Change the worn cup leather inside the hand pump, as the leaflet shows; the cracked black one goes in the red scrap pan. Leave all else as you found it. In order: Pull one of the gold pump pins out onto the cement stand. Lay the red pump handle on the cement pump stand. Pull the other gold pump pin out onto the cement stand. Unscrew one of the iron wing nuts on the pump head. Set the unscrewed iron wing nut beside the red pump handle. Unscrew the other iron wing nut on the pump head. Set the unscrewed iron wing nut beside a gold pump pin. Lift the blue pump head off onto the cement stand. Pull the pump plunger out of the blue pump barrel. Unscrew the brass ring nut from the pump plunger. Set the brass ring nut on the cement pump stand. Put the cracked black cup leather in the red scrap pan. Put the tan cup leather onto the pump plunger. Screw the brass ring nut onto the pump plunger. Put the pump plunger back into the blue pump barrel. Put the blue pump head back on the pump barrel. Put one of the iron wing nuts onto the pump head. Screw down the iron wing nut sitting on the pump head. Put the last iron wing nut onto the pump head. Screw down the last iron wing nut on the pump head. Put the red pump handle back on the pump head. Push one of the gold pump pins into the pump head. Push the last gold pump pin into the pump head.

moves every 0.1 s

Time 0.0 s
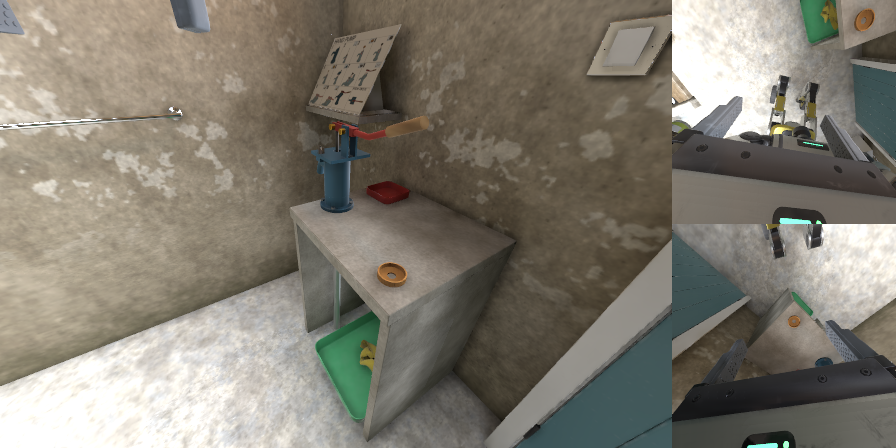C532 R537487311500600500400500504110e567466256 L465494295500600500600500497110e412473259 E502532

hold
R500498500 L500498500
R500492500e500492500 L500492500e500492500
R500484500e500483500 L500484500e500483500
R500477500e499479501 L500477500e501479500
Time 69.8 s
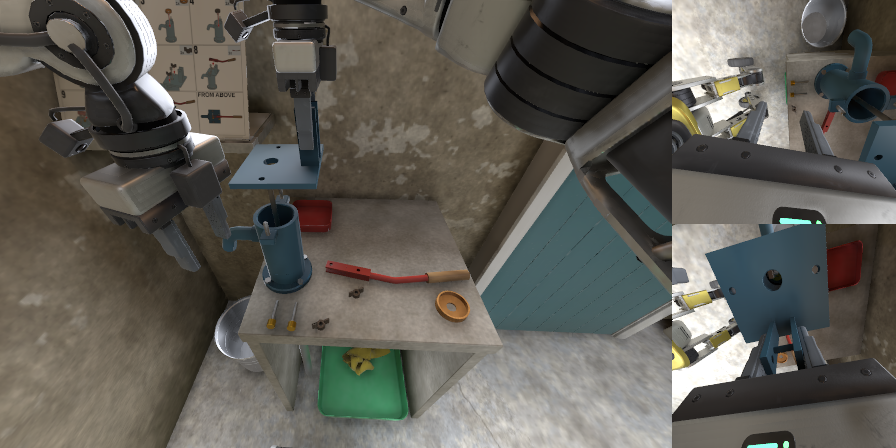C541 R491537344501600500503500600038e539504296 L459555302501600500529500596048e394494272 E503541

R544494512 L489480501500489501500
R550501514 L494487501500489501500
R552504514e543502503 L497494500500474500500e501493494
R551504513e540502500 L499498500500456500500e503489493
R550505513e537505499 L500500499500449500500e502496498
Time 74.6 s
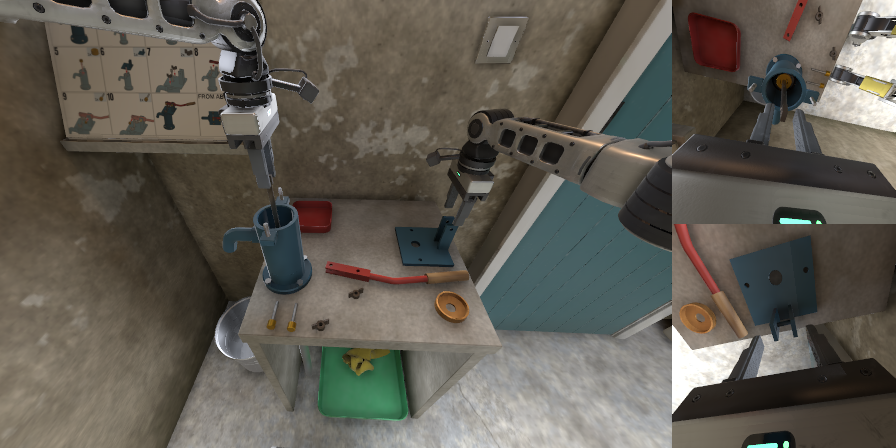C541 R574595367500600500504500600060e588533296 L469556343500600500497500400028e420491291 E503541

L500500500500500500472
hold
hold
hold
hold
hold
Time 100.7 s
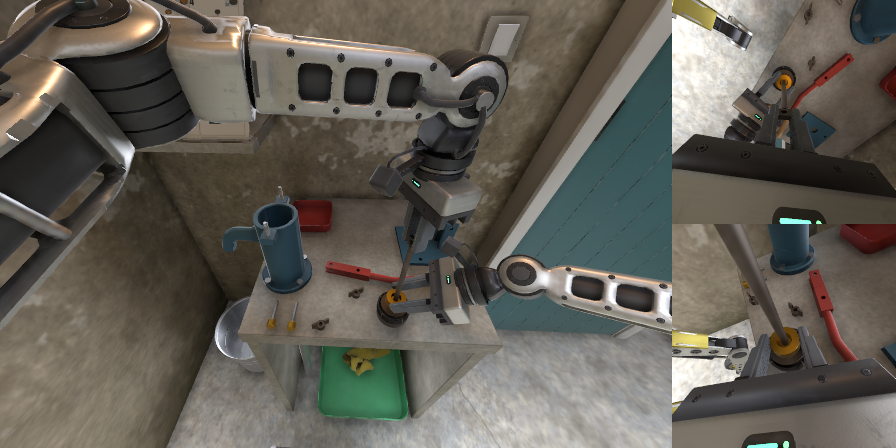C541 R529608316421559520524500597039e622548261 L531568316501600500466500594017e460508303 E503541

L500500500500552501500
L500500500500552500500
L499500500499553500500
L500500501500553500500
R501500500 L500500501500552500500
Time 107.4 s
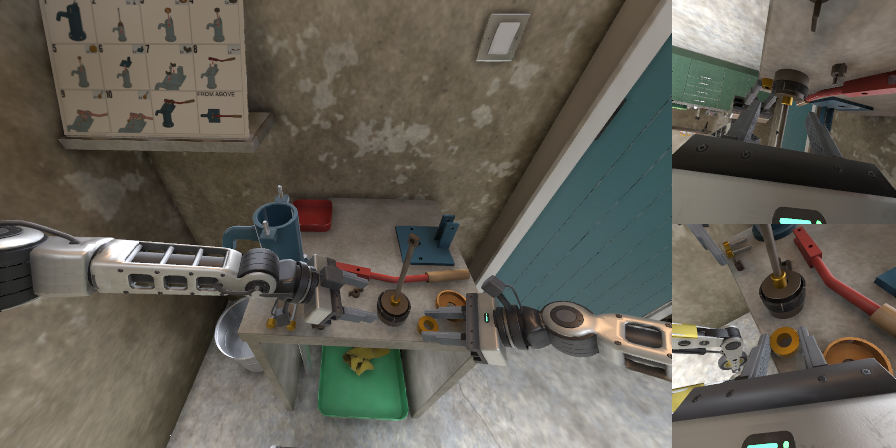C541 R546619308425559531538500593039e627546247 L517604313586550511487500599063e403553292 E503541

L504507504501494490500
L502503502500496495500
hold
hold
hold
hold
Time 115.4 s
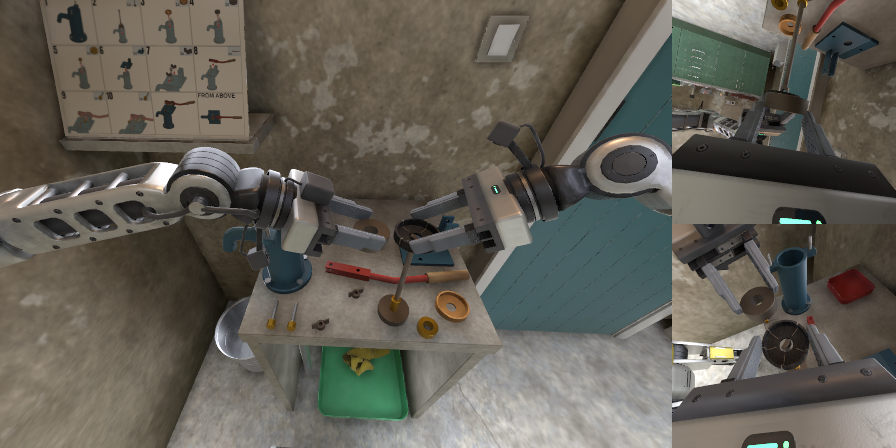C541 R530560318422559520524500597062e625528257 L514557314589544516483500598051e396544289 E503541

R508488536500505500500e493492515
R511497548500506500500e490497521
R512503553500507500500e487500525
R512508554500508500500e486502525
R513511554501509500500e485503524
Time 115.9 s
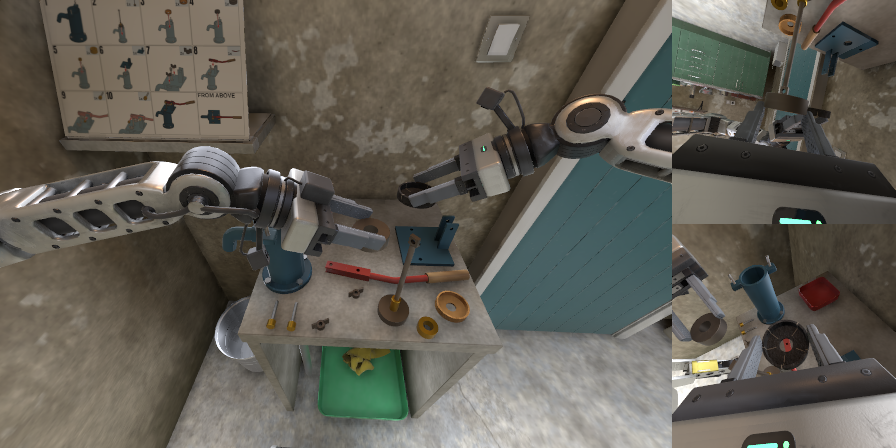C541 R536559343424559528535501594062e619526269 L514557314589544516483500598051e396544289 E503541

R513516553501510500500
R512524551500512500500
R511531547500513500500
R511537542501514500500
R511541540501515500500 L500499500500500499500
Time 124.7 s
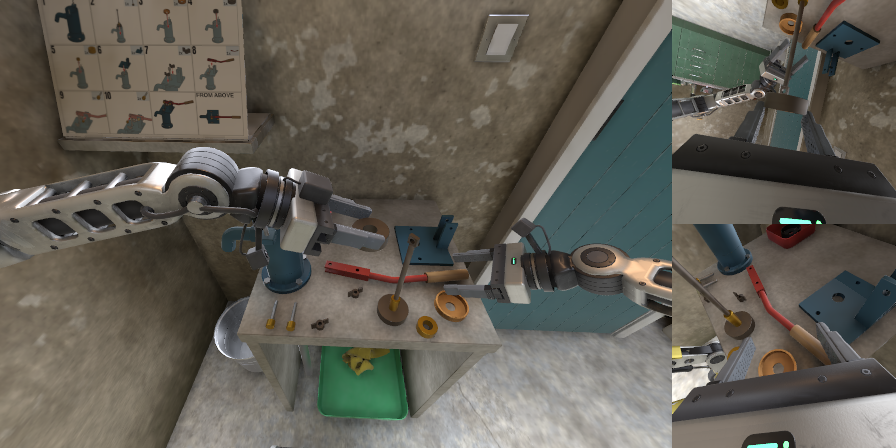C541 R562605327430558541550500587086e628542247 L514557314589543516483500598051e396544289 E503541

R508521468
R507517477
R504509488
R501503496
hold
hold
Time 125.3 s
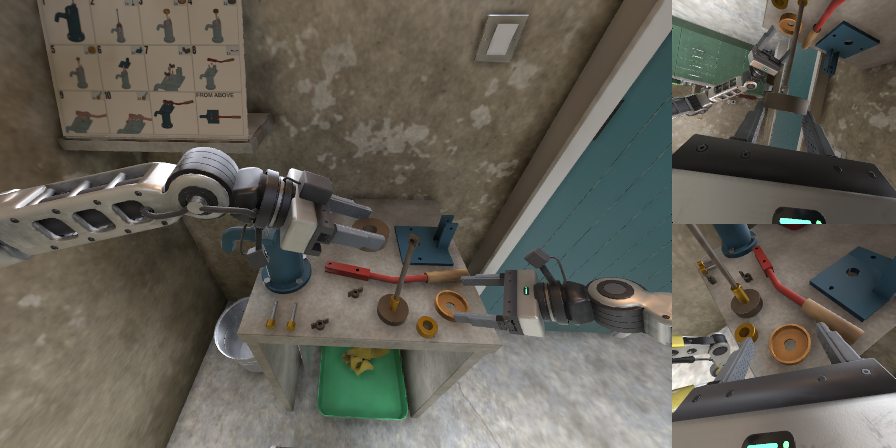C541 R565611318430558540550500587086e629541240 L514557314589543516483500598051e396544288 E503541

hold
R498506503
R495512505
R495515504
R497515503500500499500
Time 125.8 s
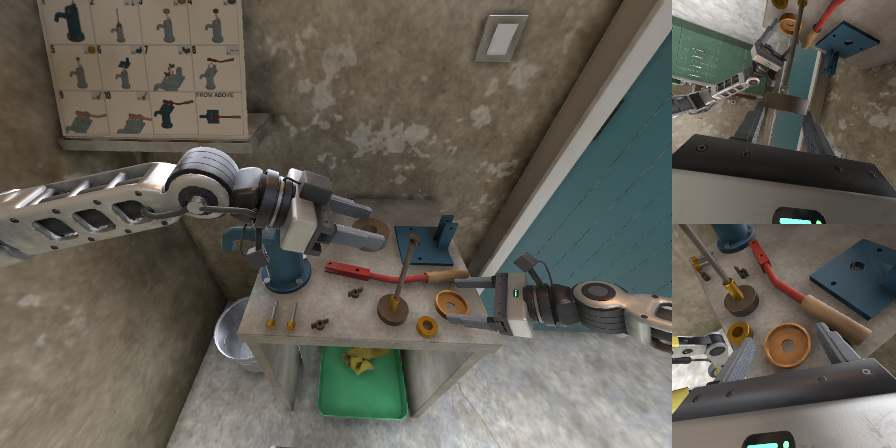C541 R564616320430558540550500587086e628544243 L514557314589543516483500598051e396544288 E503541

R498511502
R500508500
hold
R500501500
hold
R500500500500500500473
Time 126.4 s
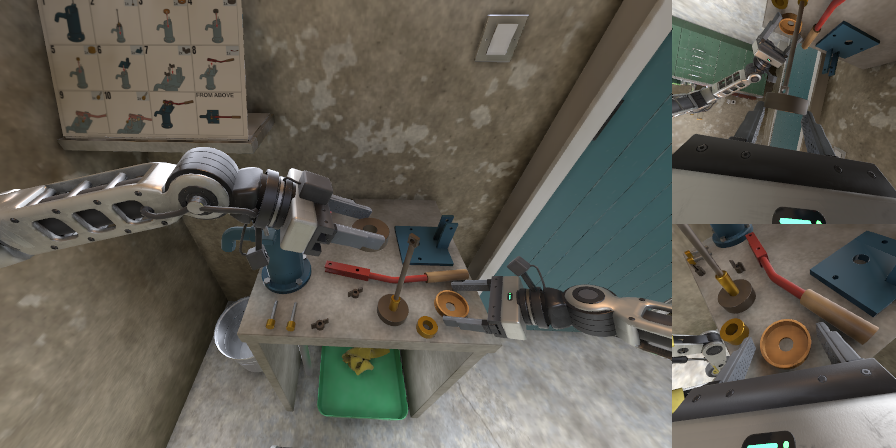C541 R563619320430559540550500587086e627546245 L514557314589543516483500598051e396544288 E503541

hold
hold
hold
hold
hold
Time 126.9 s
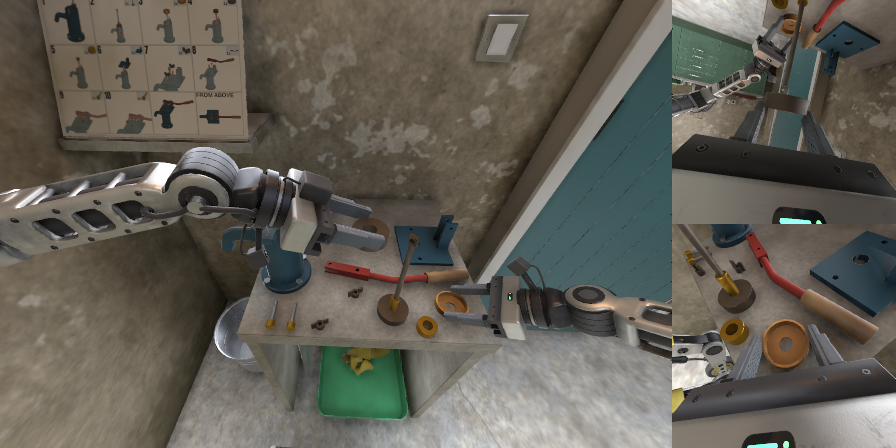C541 R563619320430559540550500587063e628546245 L514557314589543516483500598051e396544288 E503541

R499484499500499500495
R497465498500498500500
R493453497500495500500
R489449495500492500500
R487446494500492500500
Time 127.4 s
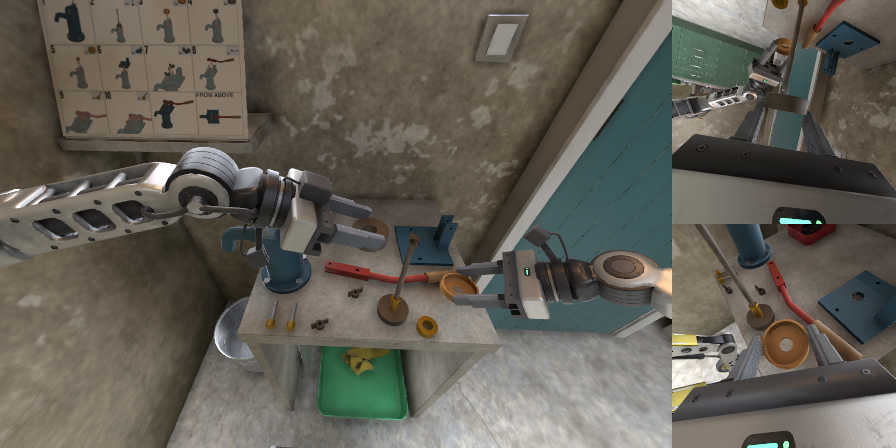C541 R560598319427559534542500591062e629539240 L514557314589543516483500598051e396544288 E503541

R487446494500492501500
R487446494500491501500
R486447494500491500500
R486447494500492500500
R484450494500492500500
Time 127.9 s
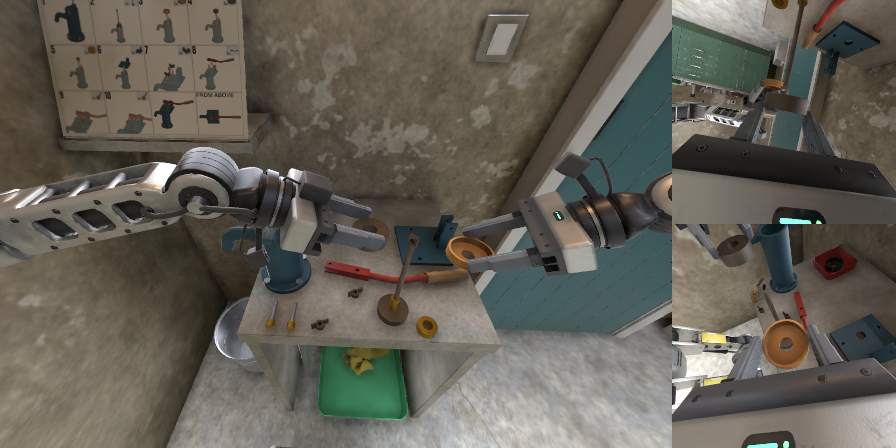C541 R553571315423559523529500596062e630534239 L514557314589543516483500598051e396544288 E503541

R479462494e499493513
R476476495500497501500e499494512
R484488497
hold
hold
hold
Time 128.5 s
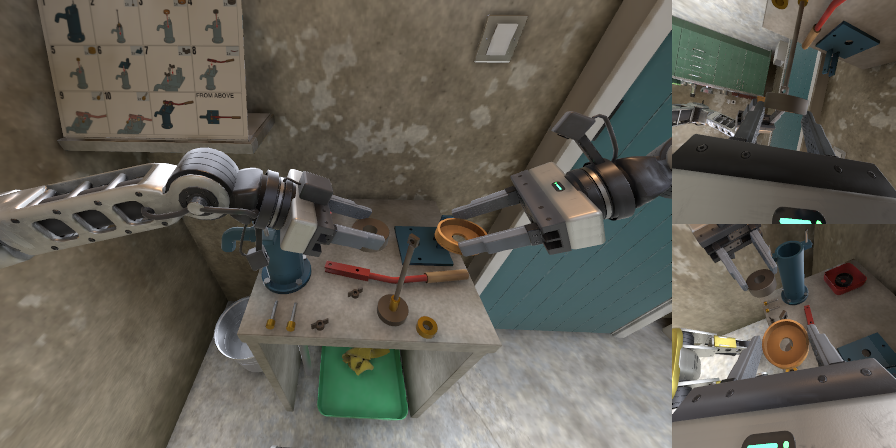C541 R545559313421559519523500597062e629532244 L514557314589543516483500598051e396544288 E503541

hold
R491500502
R481500505
R474500507
R472500507500501500500
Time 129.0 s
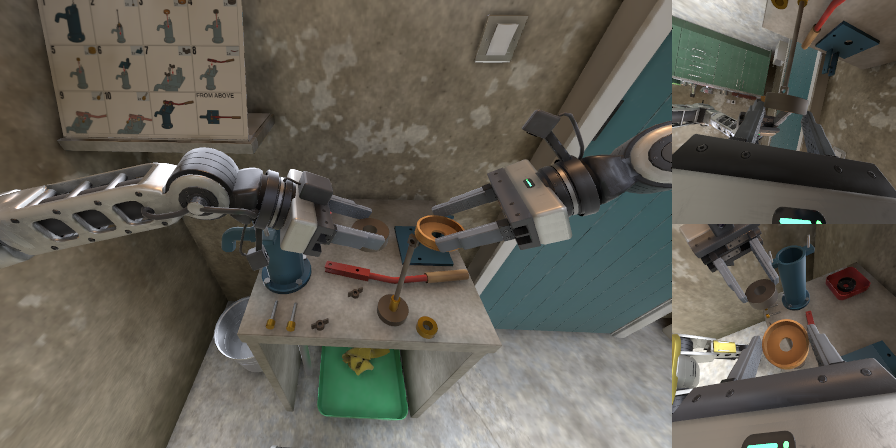C541 R537559315421559519523500597062e627533250 L514557314589543516483500598051e396544288 E503541

R476501506
R483503505
R491506502
R498508500
R500505500
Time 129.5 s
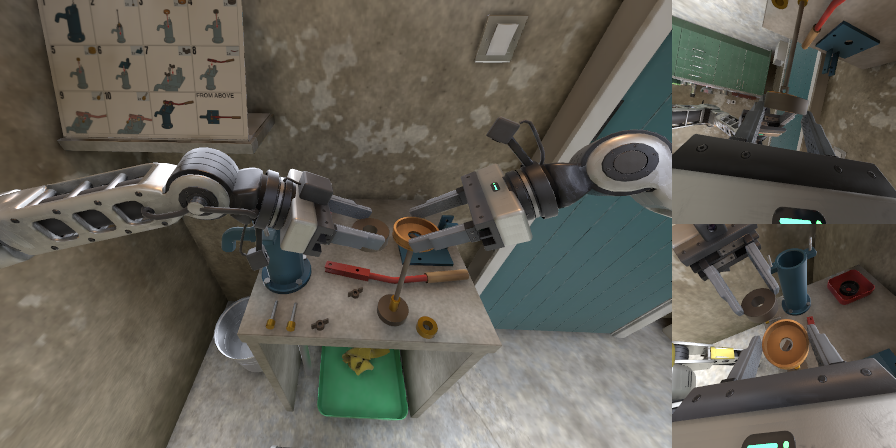C541 R529562317422559519524500597062e625534257 L514557314589543516483500598051e396544288 E503541

hold
hold
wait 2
R500512500
R500526500
R500538500e500507500
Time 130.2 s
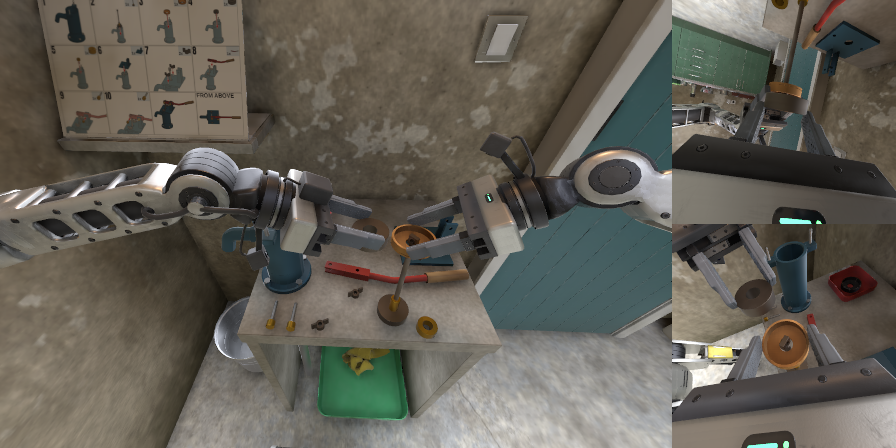C541 R529567317422559519524500597062e625535257 L514557314589543516483500598051e396544288 E503541

R500547500
R500550500
R501551499
R501549500
R500546500
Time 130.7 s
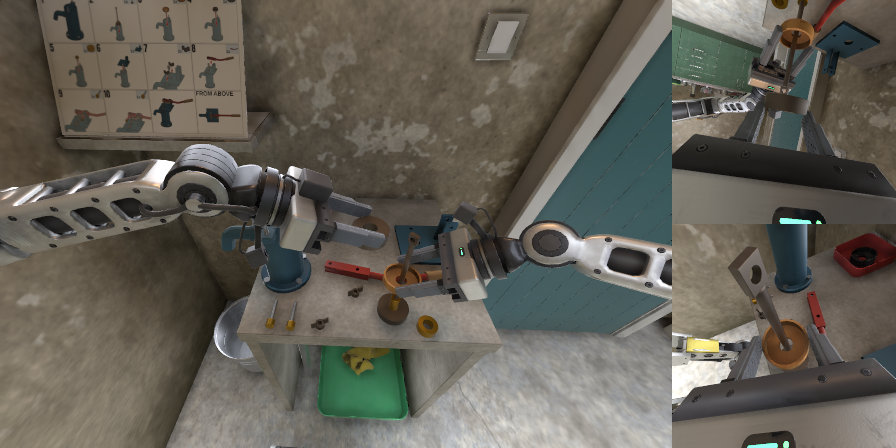C541 R529593317421559519524500597062e623543259 L514556314589543516483500598051e396543289 E503541

R500537500
R500527500
R501521500
R501519500
R500518500
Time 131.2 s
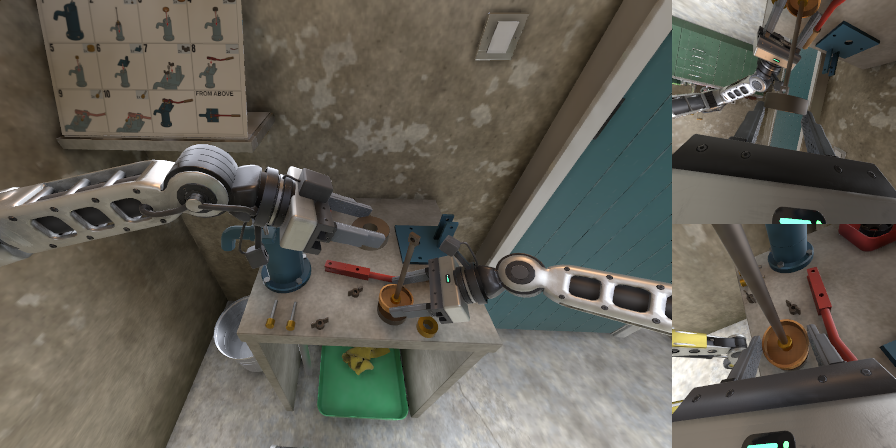C541 R530608317422559519524500597062e621550260 L514556314589543516483500598051e396543289 E503541

R500516500
R500510500
hold
hold
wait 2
R500501500499500500524
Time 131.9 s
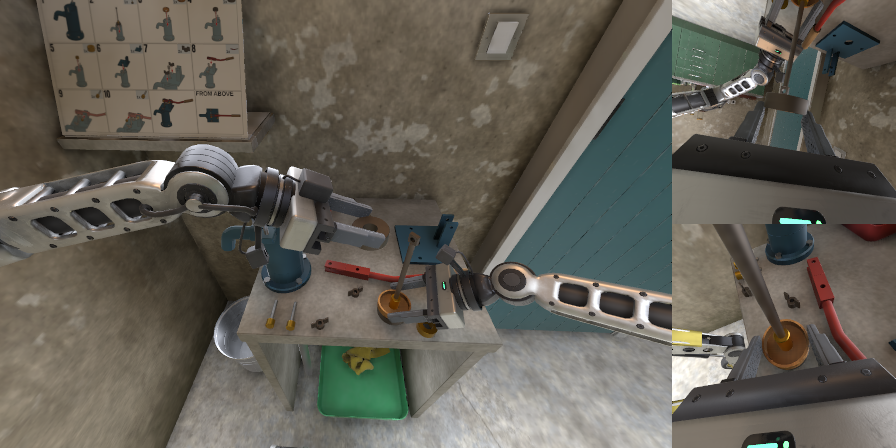C541 R529614317422559520524500597062e620552261 L514556314589543516483500598051e396543289 E503541

hold
hold
hold
hold
hold
R513495497
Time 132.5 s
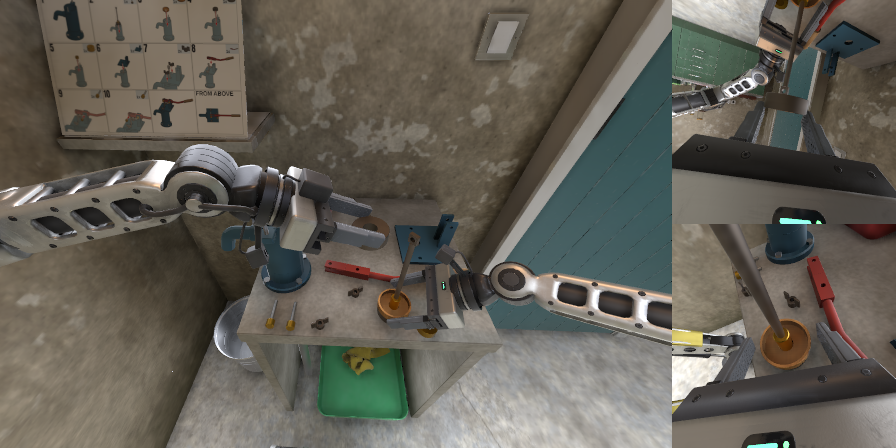C541 R529614317421559519524500597086e620553261 L514556314589543516483500598051e396543289 E503541

R527492492500501500472
R533493485500504500500
R532496481500507500500
R525498481500509500500
R518500484500508500500
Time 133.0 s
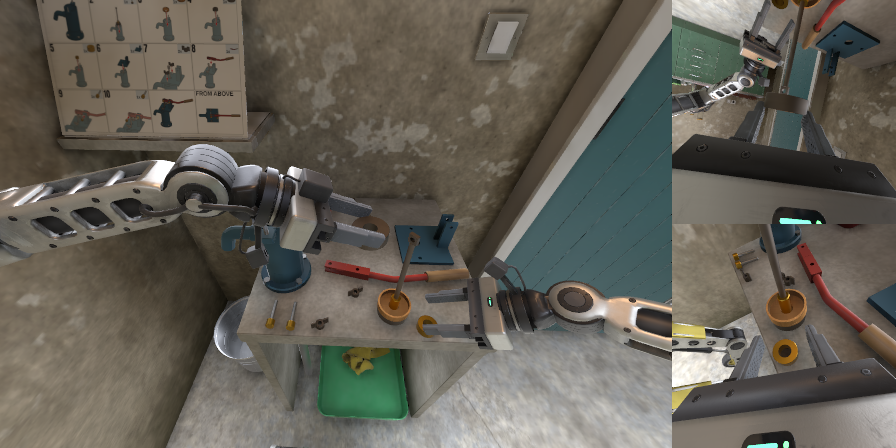C541 R546611309424559528535500594058e627546245 L514556314589543516483500598051e396543289 E503541

R509501491500504500500
hold
hold
R500500500500500500500
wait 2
R496512502 L511499502
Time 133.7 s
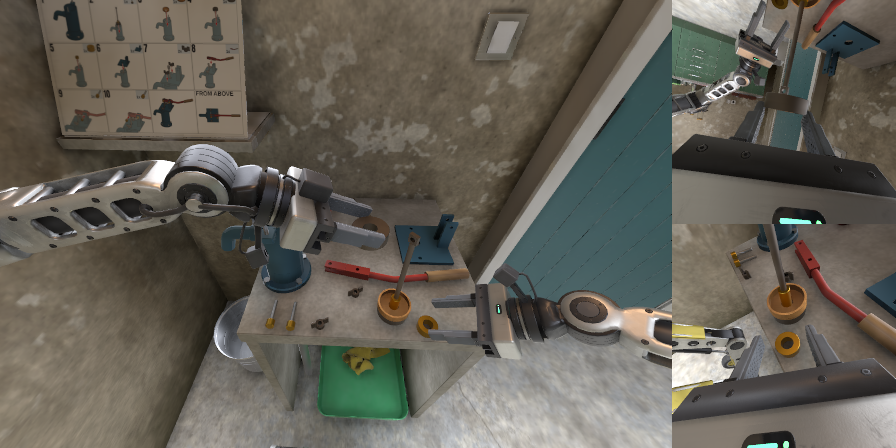C541 R547612307425559530537500593058e629544242 L515556314589543516483500598051e396543289 E503541

R494522503 L522499504
R496519502 L532500505
R499510501e498502505 L535500506
R500504500 L530501505500499501500
R500501500500500500460 L521503504
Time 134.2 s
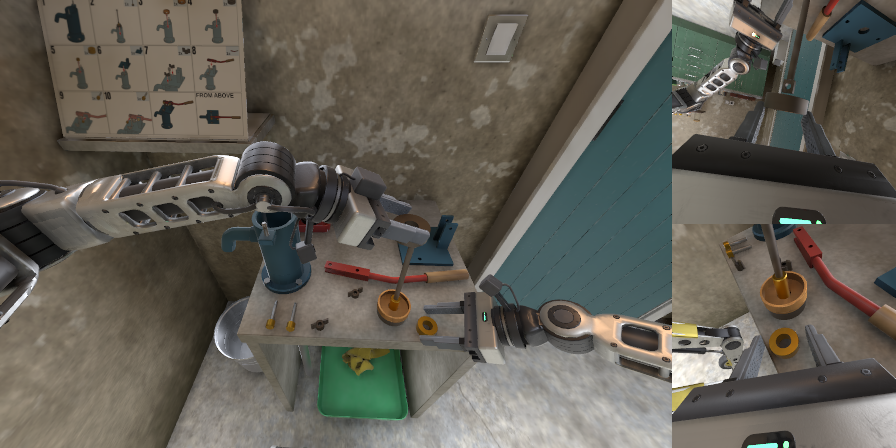C541 R546620308425559530537500593057e627549245 L531558317588544516482500598051e411545299 E503541

R500500499500501500460 L510505502
R500500500500500500460 L502507500
R500500500500500500490
R500500500500500500490
R500500500500500500490
hold
L500500500
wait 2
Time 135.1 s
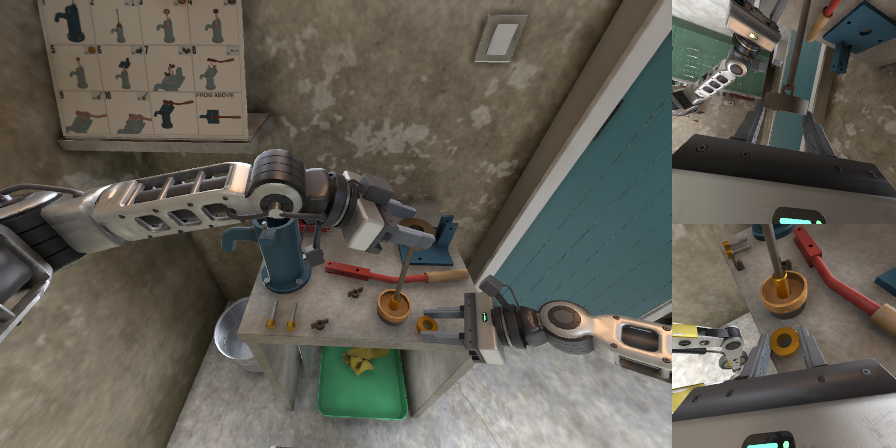C541 R546620308425559530537500593039e627549245 L533560317588544516482500598051e413547299 E503541

hold
L500511500
L500524500
L500537500e498518494
L500544500
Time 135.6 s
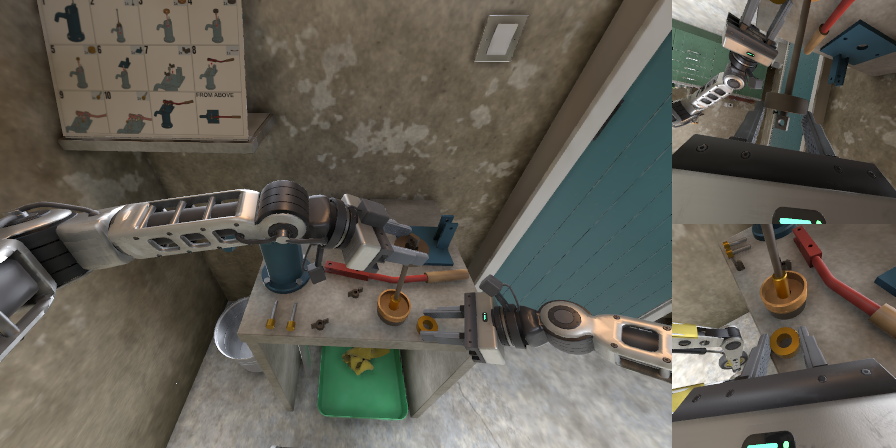C541 R546619308425559530537500593039e627549245 L533570317588544516482500598051e413552298 E503541

L499548500
L499549500
L500548499
L500545499e503516493
L500537500e503510496
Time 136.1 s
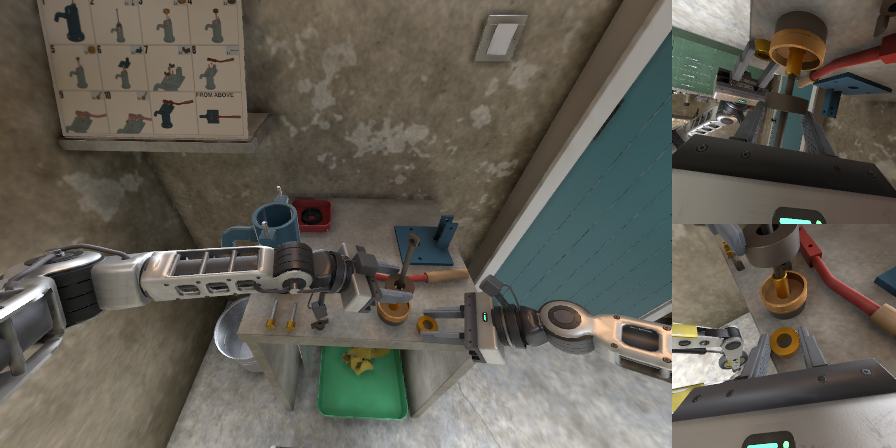C541 R546619308425559530537500593039e627549245 L533599317588544516482500598051e414565293 E503541

L500528500e503509496
L500521500e503508497
L499518500
L499518500
L500516500
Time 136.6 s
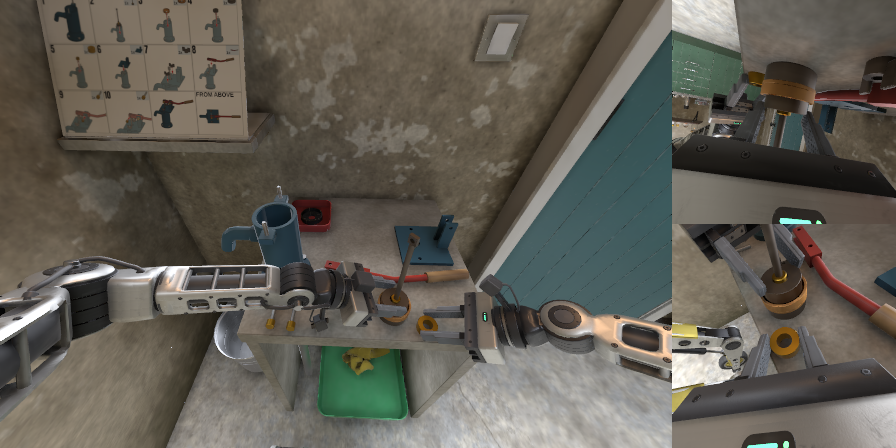C541 R546619308425559530537500593039e627549245 L533609317588544516482500598051e416569291 E503541

L500509499
hold
hold
L500501500
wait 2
L500501500500500500512
hold
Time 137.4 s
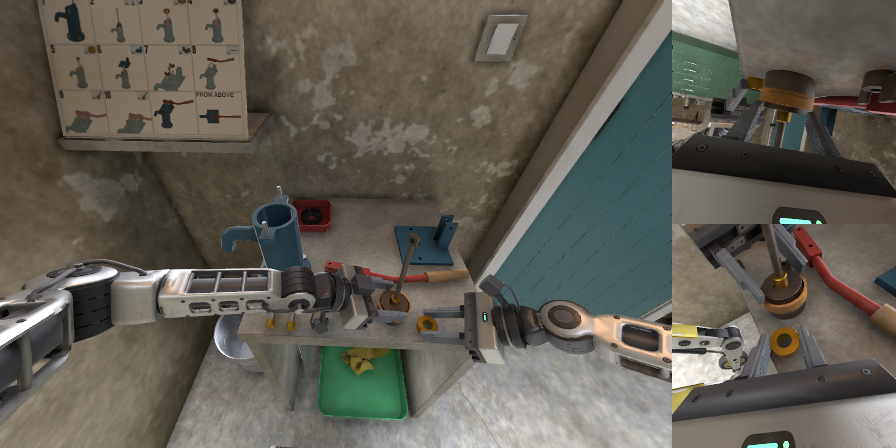C541 R546619308425559530537500593039e627549245 L533611317588544516482500598063e416570291 E503541

hold
hold
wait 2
R500484500 L500498500
R500466500 L498494500500500501500
R500454502500498500500 L489487498499500505500
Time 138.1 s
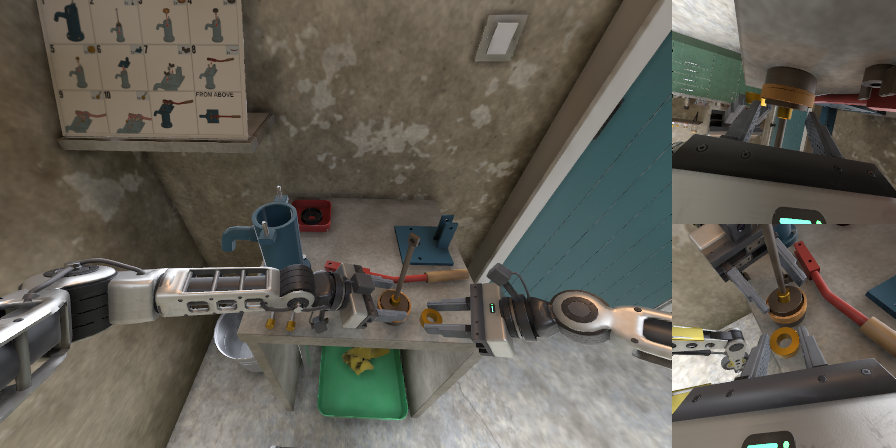C541 R546612308425559530537500593039e628545244 L532610317588544516482500598063e416569291 E503541

R500449504500496500500 L478483497498500511465
R499447504500496500500 L470481495497500515500
R499447505500496501500 L469480494497500517500e483466507
R500447505500495501500 L476478495497501518500
R500447505500495500500 L484475497497501518500
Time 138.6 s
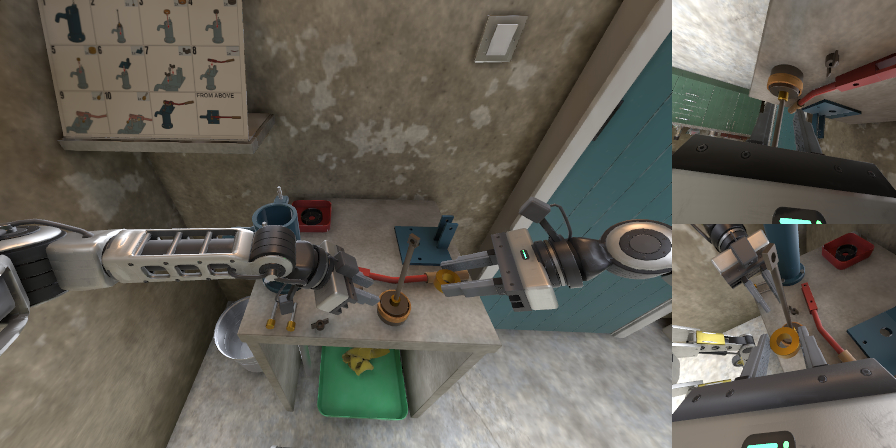C541 R546581311423559523529500596039e630537240 L517598314570570513482500598028e408555294 E503541

R498448506500496500500 L489472497496500518500
R496450507500496500500 L490471497496500518500
R489461508 L490471497497500519500
R483474508500499501500 L491470497497500519500
R488487505 L491470497497500518500
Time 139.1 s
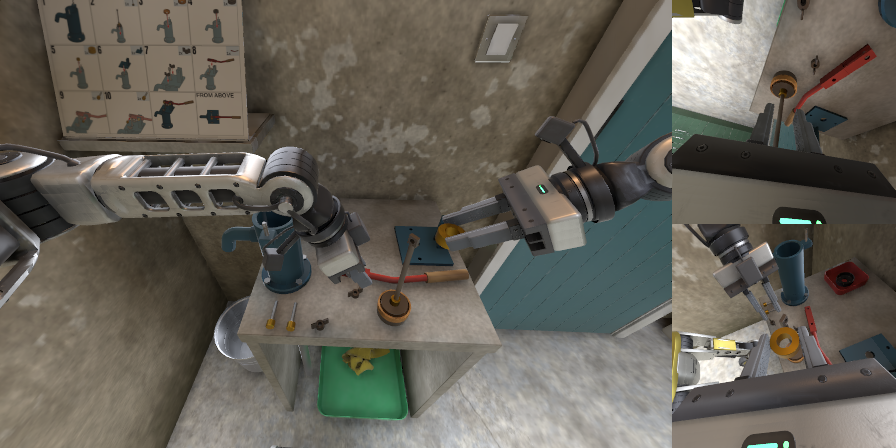C541 R541559314422559519524501597039e628535247 L512582312542590508482500598028e416536302 E503541

R496495502 L490470497497500518500
L490469496497500518500
L490469496496500518500
L490471497496500517500
L491473498497500516500
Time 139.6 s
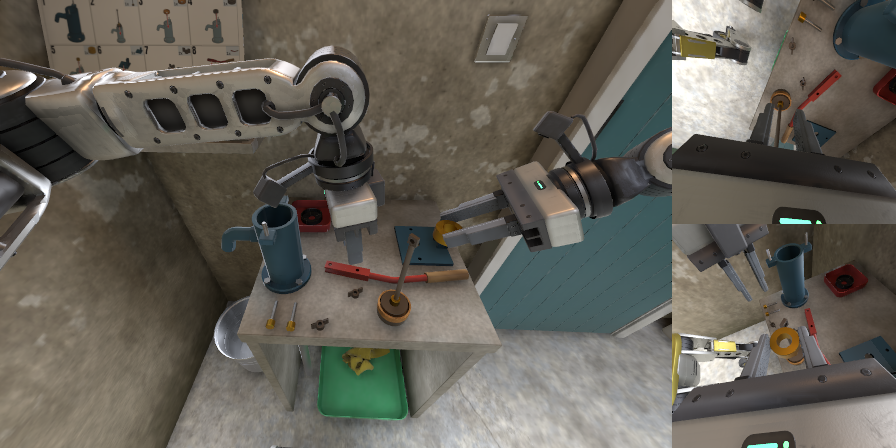C541 R540559315422559519524501597039e628535248 L506565311510599501482500598028e428520306 E503541

L494479498498500512500
L496487498499500508500
L497494500
hold
L500500500
hold
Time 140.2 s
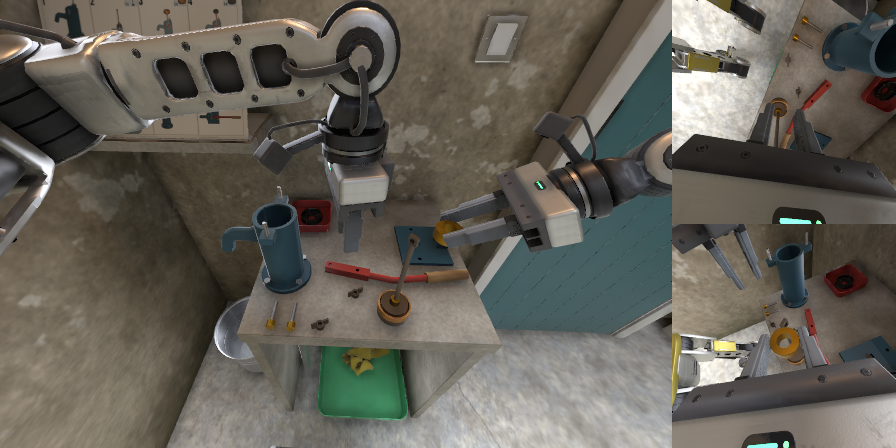C541 R540559315422559519524501597039e628535248 L505560310500600500482500598028e433514305 E503541

R498500501 L500500500500504500500
R488500503 L500501500500523500500
R478500506501499500500e494499520 L500501500500543500500e501504501
R475501506 L500500501500552500500
R479503505 L500499501500553500500
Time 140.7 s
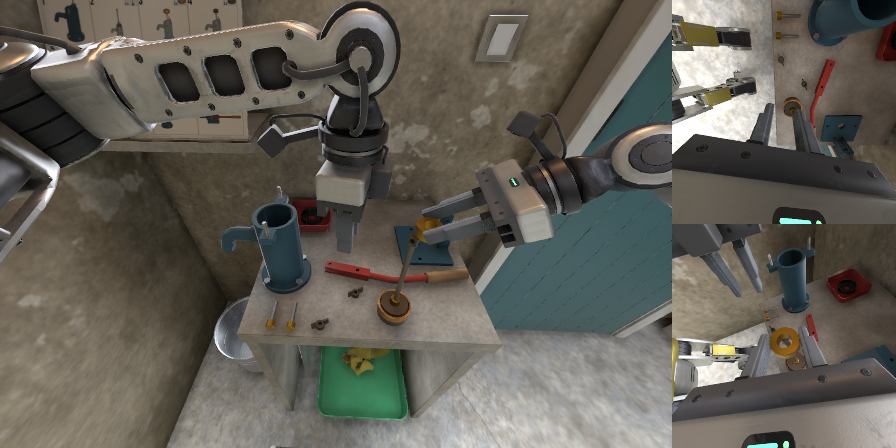C541 R532559317421559519523500597039e626535255 L505560310500600500536500593028e433516306 E503541

R488506503 L500500500500553500500
R497507501 L500501499500554500500
L500500500500554500500
L501500500500553500500e502498500
R500500500 L500500500500553501500e499491498
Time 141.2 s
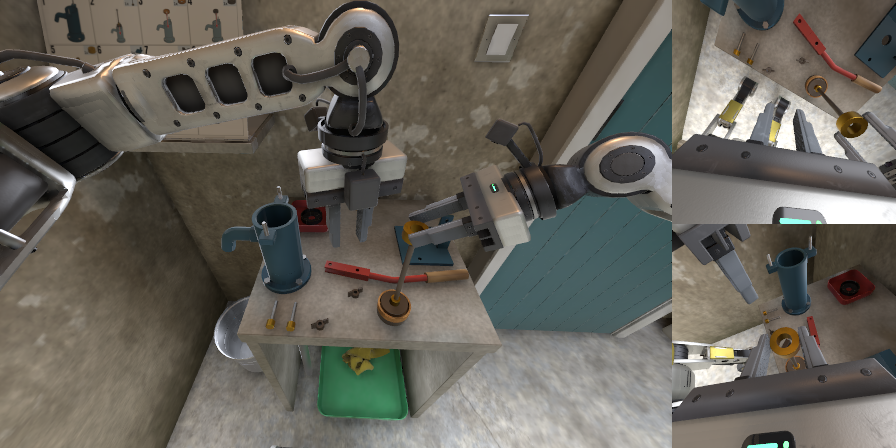C541 R529562317421559519524500597039e625535257 L505560310500600500598500518028e434519306 E503541

L500500500500550500500
L500500500500531500500
L500500500500511500500
hold
L500500500
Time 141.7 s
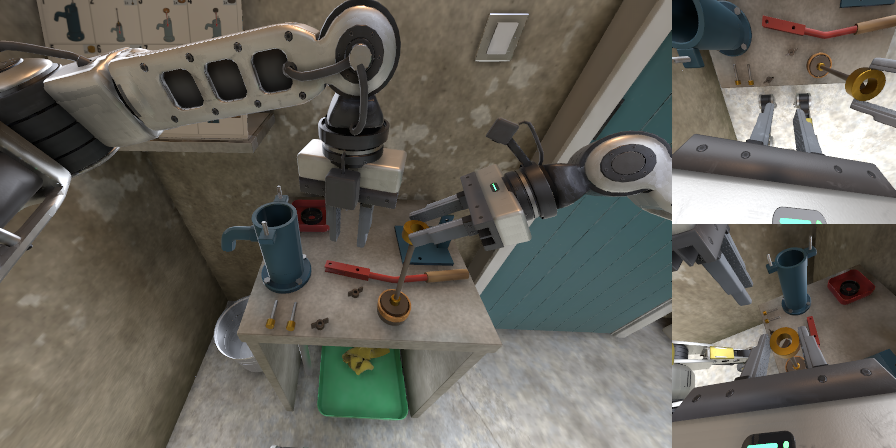C541 R529561317421559519524500597039e625535257 L505560310500600500595500470028e434518306 E503541

R500502500
R500514500
R500527500
R500540500 L504500501500503500500
R500550500 L509500502500507500500
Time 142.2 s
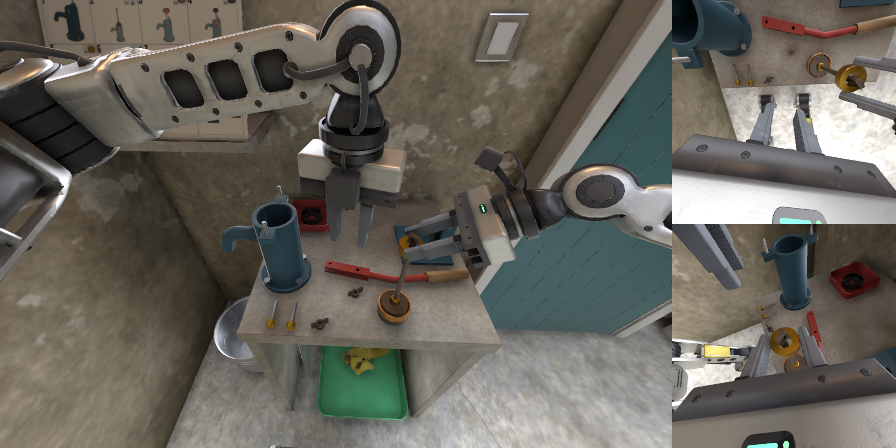C541 R529573318421559519523500597039e625539257 L505560310500600500595500468028e434518306 E503541

R500555500e497514502 L515500504500512500500
R501554500 L519500505500515500500
R501549500 L521501505500516500500
R500544499 L521501505500516500500
R500534500 L521500505500517500500
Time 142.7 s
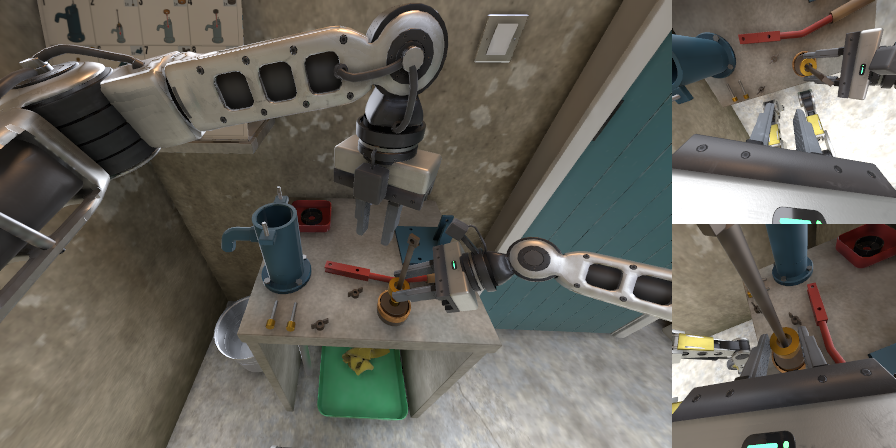C541 R529599317421559519523500597039e622549259 L514560313500600500584500446028e445518307 E503541

R501524500 L521500505500517500500
R501512500 L521501505500517500500
L520501505500517500500
L519500505500516500500
L518500505500514500500
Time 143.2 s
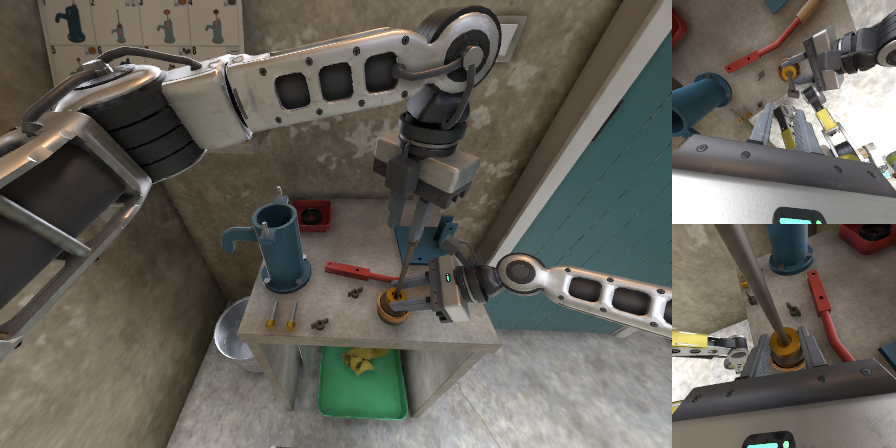C541 R529608317421559519523500597039e621552259 L526561315500600499563500422028e457519307 E503541

L514500504501510500500
L509500502501507499500
L504500501
hold
hold
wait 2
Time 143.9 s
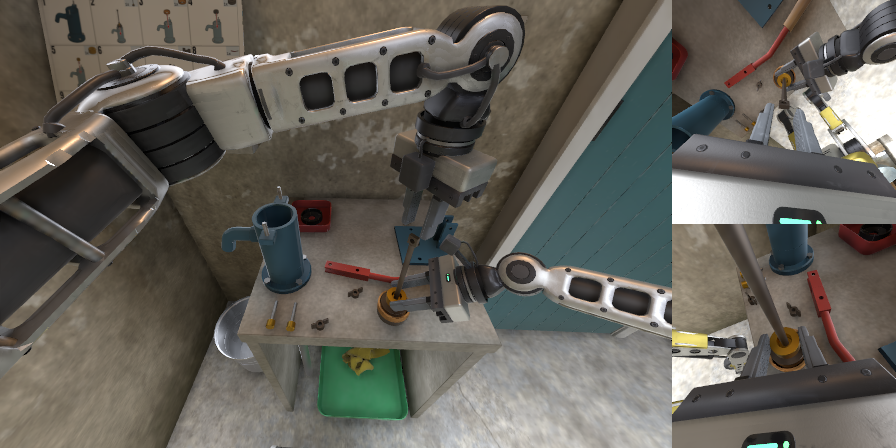C541 R529608317421558519523500597039e621552259 L531560317500600500551500414028e461519306 E503541

L500507500
L500514500
L500517500
L500515499
L500509499499500501500
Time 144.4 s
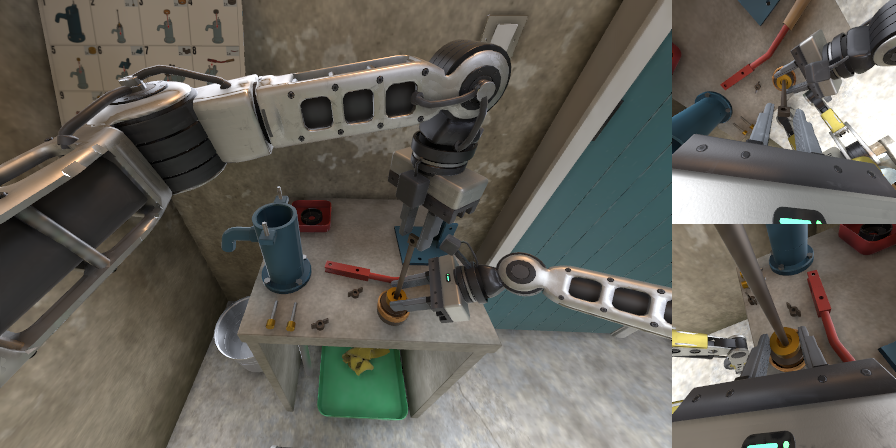C541 R529608317421558519523500597039e621552259 L531567317500600500551500414028e460522306 E503541

hold
L500500500500500500500
hold
L500500500500500500472
hold
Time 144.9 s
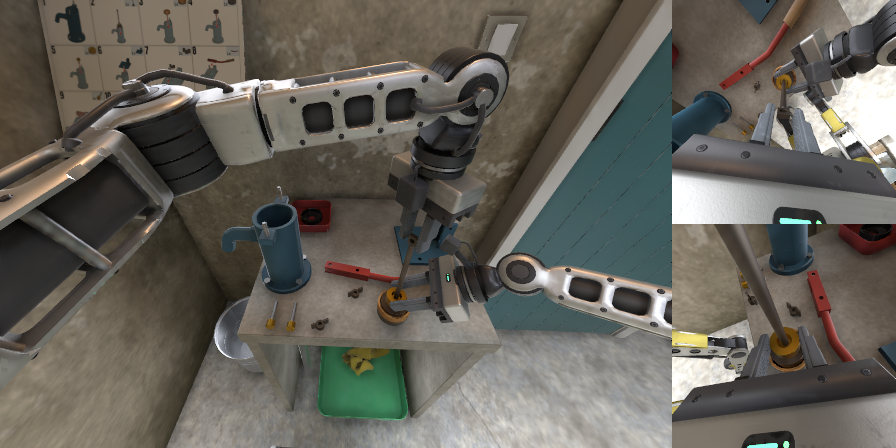C541 R529608317421558519523500597039e621552259 L531568317500600500551500414016e461522306 E503541

L501500500
hold
hold
hold
L500500500500478500500
L500500500500455500500
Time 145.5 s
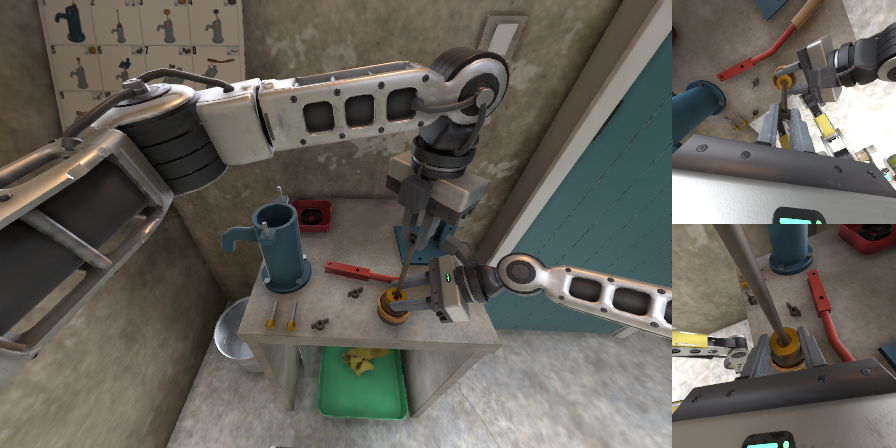C541 R529608317421559519523500597039e621552259 L531568316500600499570500428016e461522306 E503541

L500500500500447500500
L500500500501446500500
L500500500501446500500
L500500501500446500500
L501500501500446500500
